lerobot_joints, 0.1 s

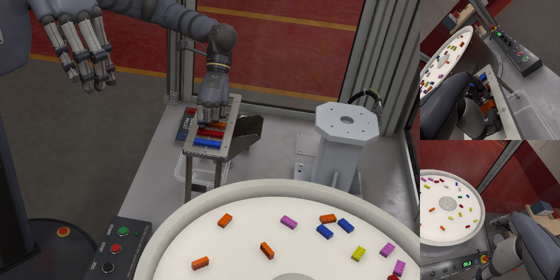R joints 118 10 -80 65 -102 94 -126, 610 -12 1380, 0 0 -100, 100 0 0, 96, tips 15 -12 123, 21 106 124, 4 106 125, -13 107 122, -28 104 102. L joints -12 61 14 103 95 -69 -53, 428 405 970, 5 -7 -100, -60 79 -8, 11, tips 18 -29 107, 18 -65 107, 6 -44 74, -10 -41 66, -22 -39 59. Torso joints 783. Base. Camera 1146 -297 1721, -55 56 -62, 68 73 6
{"right_j1.pos": 118.1, "right_j2.pos": 10.2, "right_j3.pos": -79.7, "right_j4.pos": 65.1, "right_j5.pos": -101.6, "right_j6.pos": 94.1, "right_j7.pos": -126.3, "right_grip.pos": 100, "right_thumb_x.pos": 14.9, "right_thumb_y.pos": -12.0, "right_thumb_z.pos": 123.1, "right_index_x.pos": 21.1, "right_index_y.pos": 105.6, "right_index_z.pos": 124.2, "right_middle_x.pos": 3.9, "right_middle_y.pos": 106.3, "right_middle_z.pos": 125.3, "right_ring_x.pos": -12.5, "right_ring_y.pos": 106.7, "right_ring_z.pos": 121.6, "right_little_x.pos": -28.2, "right_little_y.pos": 104.3, "right_little_z.pos": 102.2, "left_j1.pos": -11.5, "left_j2.pos": 61.3, "left_j3.pos": 14.2, "left_j4.pos": 102.6, "left_j5.pos": 94.8, "left_j6.pos": -69.5, "left_j7.pos": -52.6, "left_grip.pos": 11, "left_thumb_x.pos": 17.8, "left_thumb_y.pos": -28.7, "left_thumb_z.pos": 106.7, "left_index_x.pos": 17.7, "left_index_y.pos": -65.0, "left_index_z.pos": 107.2, "left_middle_x.pos": 6.0, "left_middle_y.pos": -43.9, "left_middle_z.pos": 74.4, "left_ring_x.pos": -9.6, "left_ring_y.pos": -40.6, "left_ring_z.pos": 65.6, "left_little_x.pos": -21.5, "left_little_y.pos": -39.4, "left_little_z.pos": 58.9, "t1.pos": 782.5, "forward.pos": 0.0, "left.pos": 0.0, "turn_left.pos": 0.0}

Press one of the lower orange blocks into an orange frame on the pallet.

{"right_j1.pos": 118.1, "right_j2.pos": 10.0, "right_j3.pos": -79.8, "right_j4.pos": 64.8, "right_j5.pos": -101.6, "right_j6.pos": 94.0, "right_j7.pos": -126.5, "right_grip.pos": 100, "right_thumb_x.pos": 14.9, "right_thumb_y.pos": -12.0, "right_thumb_z.pos": 123.1, "right_index_x.pos": 21.1, "right_index_y.pos": 105.6, "right_index_z.pos": 124.3, "right_middle_x.pos": 3.9, "right_middle_y.pos": 106.3, "right_middle_z.pos": 125.3, "right_ring_x.pos": -12.6, "right_ring_y.pos": 106.7, "right_ring_z.pos": 121.6, "right_little_x.pos": -28.2, "right_little_y.pos": 104.3, "right_little_z.pos": 102.2, "left_j1.pos": -11.3, "left_j2.pos": 61.3, "left_j3.pos": 13.6, "left_j4.pos": 102.3, "left_j5.pos": 94.7, "left_j6.pos": -69.5, "left_j7.pos": -52.6, "left_grip.pos": 11, "left_thumb_x.pos": 17.8, "left_thumb_y.pos": -28.9, "left_thumb_z.pos": 106.5, "left_index_x.pos": 17.5, "left_index_y.pos": -64.5, "left_index_z.pos": 107.5, "left_middle_x.pos": 6.0, "left_middle_y.pos": -44.0, "left_middle_z.pos": 74.6, "left_ring_x.pos": -9.6, "left_ring_y.pos": -40.2, "left_ring_z.pos": 65.2, "left_little_x.pos": -21.5, "left_little_y.pos": -39.5, "left_little_z.pos": 58.4, "t1.pos": 782.2, "forward.pos": 0.0, "left.pos": 0.0, "turn_left.pos": 0.0}
